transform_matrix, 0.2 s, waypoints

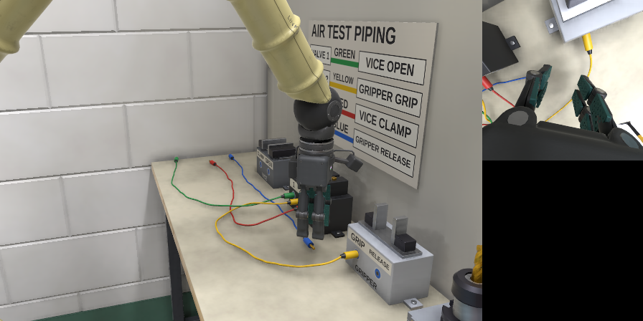R 684 -451 85, 0 -1 -100, -85 -53 0, 50. Base. Camera 96 -991 479, 57 76 -32, 79 -61 -1
matrix: 0.530 -0.848 0.002 0.684 -0.848 -0.530 -0.008 -0.451 0.008 0.003 -1.000 0.085; gripper: 0.050
base: 0.000 0.000 0.000

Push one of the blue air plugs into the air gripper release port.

matrix: 0.275 -0.961 0.004 0.694 -0.961 -0.275 -0.004 -0.433 0.005 -0.002 -1.000 0.083
base: 0.000 0.000 0.001
